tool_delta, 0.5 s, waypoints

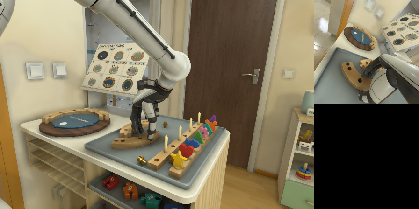R -41 274 659, 1 100 -1, -59 1 80, 58, tips 21 28 177, 33 105 178, 9 108 180, -14 57 94, -30 55 84. Base. Camera 326, 1 24 97, 100 -4 0

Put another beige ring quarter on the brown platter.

R519501531501501500499t500500500m500498499r500500499l500500500 B500500500
